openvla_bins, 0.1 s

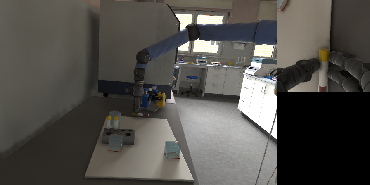R -14 131 1261, -7 100 5, 0 -5 100, 12, tips 0 -17 176, 15 17 178, -15 17 178. Base. Camera 463, 7 -97 -24

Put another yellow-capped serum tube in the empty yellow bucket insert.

128 125 126 130 132 134 0 128 128 128 128 128 128 128 128 128 128 128 128
